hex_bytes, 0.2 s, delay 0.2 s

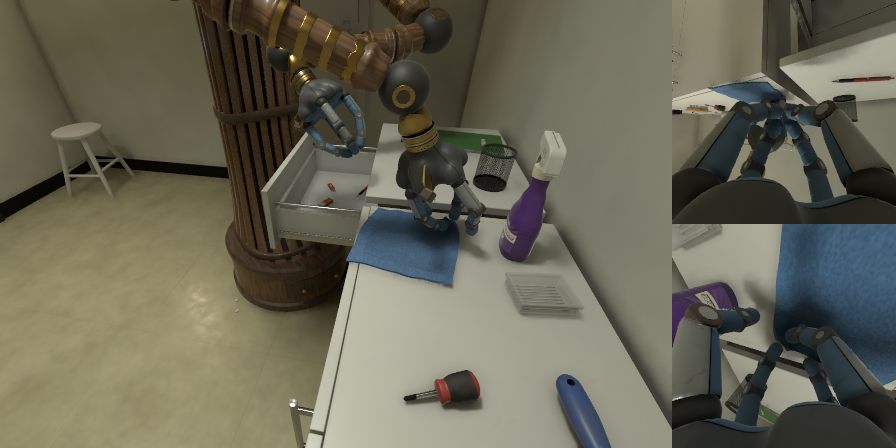R 227 386 549, 42 91 1, -48 22 85, 99, tips 0 -59 179, 16 0 179, 0 60 179, -16 0 179. L 38 310 742, 59 64 -49, 10 54 83, 13, tips 0 17 179, 17 0 179, 0 -16 179, -16 0 179. Camera 1223, 0 59 81, 100 1 0

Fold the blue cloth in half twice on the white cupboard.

7B87DD70C800800800AE880085C80080080080080079F800800800800800800800800800800EE0800800800800800800800800800800800800
